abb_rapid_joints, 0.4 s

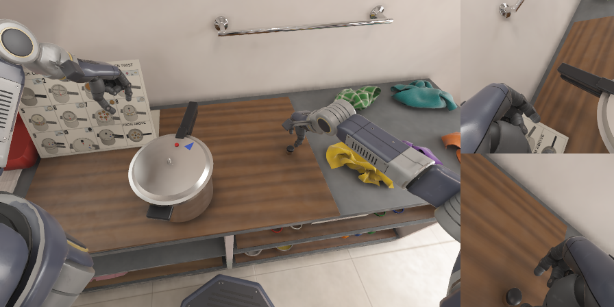R joints 30 66 -89 69 50 -48 27, 628 -102 100, 0 0 -100, 94 34 0, 25, tips 15 20 125, 15 75 126, 6 44 74, -10 40 66, -21 39 60. L joints 75 66 -55 93 76 -87 -13, 484 387 294, -1 -5 -100, -94 33 0, 24, tips 15 -20 124, 15 -74 125, 6 -43 74, -10 -40 66, -21 -39 60. Torso joints 642. Base. Head 12 54. Camera 105 16 693, 57 12 -82, 20 -98 0
T_ROB_R: MoveAbsJ [29.6,65.8,-88.5,68.7,50.5,-48.5,27.4], vmax, fine, tool0;
T_ROB_R: g_MoveTo 24.8;
T_ROB_R: Set_thumb [15.4,19.5,124.8];
T_ROB_R: Set_index [15.4,75.0,125.7];
T_ROB_R: Set_middle [6.2,43.7,74.4];
T_ROB_R: Set_ring [-9.7,40.2,65.7];
T_ROB_R: Set_little [-21.1,39.4,59.9];
T_ROB_L: MoveAbsJ [75.0,66.3,-55.3,92.7,75.8,-87.1,-12.7], vmax, fine, tool0;
T_ROB_L: g_MoveTo 23.9;
T_ROB_L: Set_thumb [14.9,-19.7,124.2];
T_ROB_L: Set_index [15.0,-74.3,125.3];
T_ROB_L: Set_middle [6.4,-43.0,74.1];
T_ROB_L: Set_ring [-9.6,-39.8,66.2];
T_ROB_L: Set_little [-21.0,-39.0,59.6];
Set_torso [642.4];
Set_base [0.0,0.0,0.0];
Set_head [11.5,54.5];

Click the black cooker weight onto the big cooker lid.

T_ROB_R: MoveAbsJ [29.5,65.7,-88.6,68.6,50.3,-48.4,27.5], vmax, fine, tool0;
T_ROB_R: Set_thumb [15.5,18.9,124.4];
T_ROB_R: Set_index [15.3,75.2,125.7];
T_ROB_R: Set_middle [6.1,43.9,74.0];
T_ROB_R: Set_ring [-9.8,40.2,65.4];
T_ROB_R: Set_little [-20.8,39.4,60.0];
T_ROB_L: MoveAbsJ [79.7,63.1,-57.7,97.6,64.0,-85.0,1.0], vmax, fine, tool0;
T_ROB_L: g_MoveTo 23.7;
T_ROB_L: Set_thumb [14.8,-20.0,124.2];
T_ROB_L: Set_index [15.0,-73.3,125.5];
T_ROB_L: Set_middle [6.4,-43.2,73.8];
T_ROB_L: Set_little [-21.2,-39.0,59.5];
Set_torso [643.3];
Set_base [0.1,0.0,0.0];
